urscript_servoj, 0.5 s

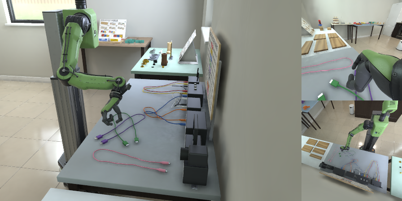R joints -5 47 92 -99 147, 359 -593 82, 33 -41 -85, -74 -68 4, 9, tips 17 30 106, 18 64 108, 6 43 74, -10 40 66. Torso joints 763. Base. Camera 606 -1585 663, -6 91 -41, 100 7 0
servoj([-0.0852, 0.8281, 1.6099, -1.7308, 2.5625])
rq_move(231)
set_thumb([0.017, 0.030, 0.106])
set_index([0.018, 0.064, 0.108])
set_middle([0.006, 0.043, 0.074])
set_ring([-0.010, 0.040, 0.066])
set_torso([0.763])
set_base([0.000, 0.000, 0.0000])

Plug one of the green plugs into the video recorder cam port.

servoj([-0.0846, 0.8280, 1.6086, -1.7333, 2.5613])
rq_move(230)
set_index([0.017, 0.065, 0.108])
set_middle([0.006, 0.043, 0.073])
set_ring([-0.010, 0.041, 0.066])
set_base([0.103, 0.001, 0.0283])
